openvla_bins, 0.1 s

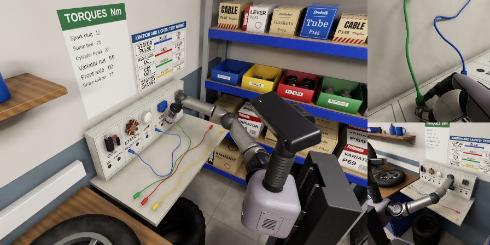R -87 -12 1330, -22 17 96, -44 86 -26, 5, tips 13 27 104, 13 51 105, 6 38 53, -8 36 47. Base. Camera 810, 1 -83 -56

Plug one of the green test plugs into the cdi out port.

128 126 123 128 128 128 39 128 125 128 128 131 128 128 128 129 128 128 129 128 128 128
